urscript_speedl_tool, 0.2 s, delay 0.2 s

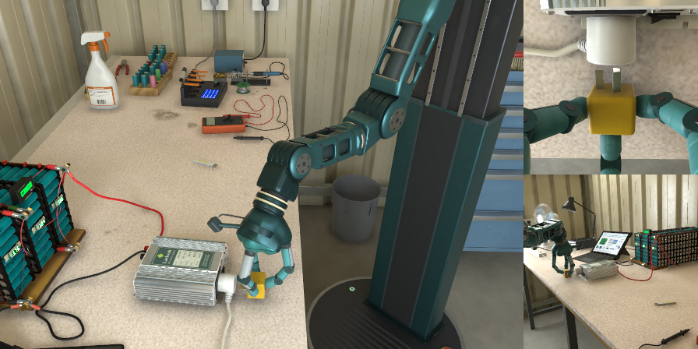R 4 647 644, -2 99 -10, 61 10 79, 28, tips 0 -26 152, 25 15 152, -9 5 146. Camera 687, 0 53 85, 100 0 0

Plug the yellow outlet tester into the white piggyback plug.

speedl(in_tool([0.007, -0.005, 0.000, 0.02, 0.08, 0.02]), a=5)
rq_move(233)
set_thumb([0.000, 0.000, 0.000])
set_index([0.000, 0.000, 0.000])
set_middle([0.000, 0.000, 0.000])
